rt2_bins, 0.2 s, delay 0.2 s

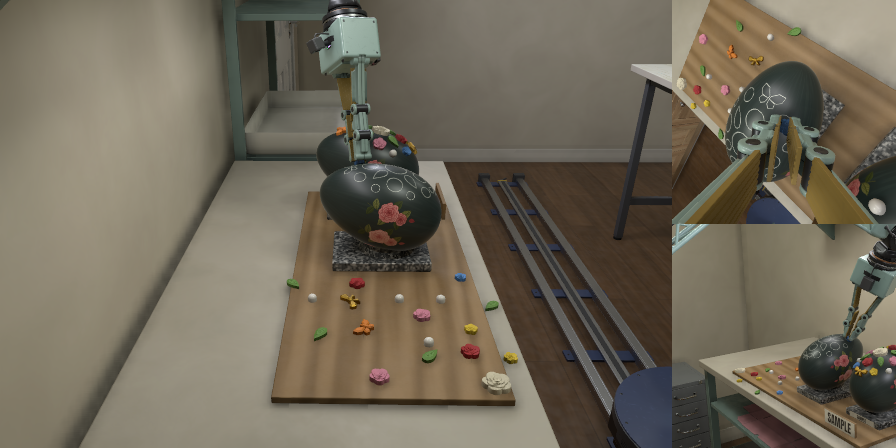R 963 143 1079, -12 43 -89, 41 -80 -44, 10. Base. Camera 965 1258 1446, 4 -90 -43, -100 -4 -1

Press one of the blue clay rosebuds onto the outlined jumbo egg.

0 128 129 126 129 128 129 242 128 128 128
